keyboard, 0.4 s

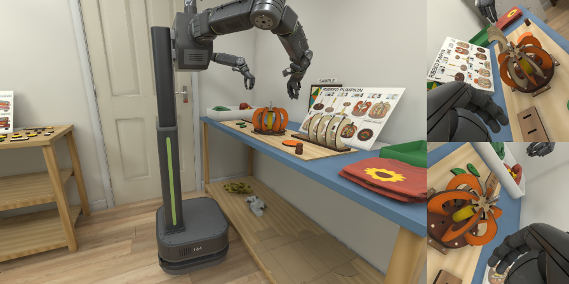R 398 63 993, 30 95 2, -9 0 100, 20, tips 12 23 104, 20 56 105, 5 56 105, -8 33 55, -18 33 50. L 250 27 1465, 0 100 0, -59 0 81, 18, tips 13 -24 104, 20 -55 106, 6 -54 105, -8 -34 55, -18 -33 50. Base. Camera 1088, 0 28 96, 100 1 0

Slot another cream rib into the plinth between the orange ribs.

R> d59 f41 s35 i1 q11 l2
